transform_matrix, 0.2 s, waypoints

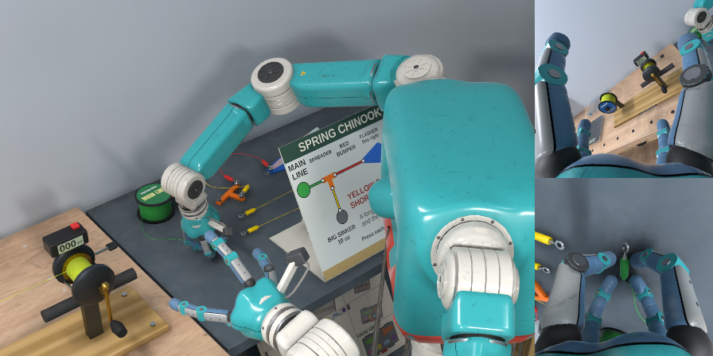R 476 -260 15, -19 -23 -95, 98 7 -21, 25, tips 0 -21 124, 18 0 122, 0 18 122, -20 0 123. L 393 323 431, 66 -75 -7, -74 -67 5, 126, tips 0 73 123, 73 0 123, 0 -73 123, -73 0 123. Base. Camera 278 1261 1258, 4 -82 -57, -100 -3 -3
right matrix: -0.114 0.975 -0.190 0.476 0.970 0.068 -0.234 -0.260 -0.215 -0.211 -0.954 0.015; gripper: 0.025; thumb: 0.000 -0.021 0.124; index: 0.018 0.000 0.122; middle: 0.000 0.018 0.122; ring: -0.020 0.000 0.123
left matrix: 0.081 -0.745 0.663 0.393 -0.022 -0.666 -0.746 0.323 0.996 0.046 -0.071 0.431; gripper: 0.126; thumb: 0.000 0.073 0.123; index: 0.073 0.000 0.123; middle: 0.000 -0.073 0.123; ring: -0.073 0.000 0.123
base: 0.000 0.000 0.000

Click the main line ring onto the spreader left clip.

right matrix: -0.105 0.975 -0.196 0.475 0.971 0.058 -0.233 -0.261 -0.216 -0.215 -0.953 0.010; gripper: 0.014; thumb: 0.000 -0.012 0.124; index: 0.014 0.000 0.123; middle: 0.000 0.014 0.123; ring: -0.013 0.000 0.123
left matrix: 0.079 -0.745 0.663 0.394 -0.023 -0.666 -0.746 0.322 0.997 0.044 -0.070 0.431
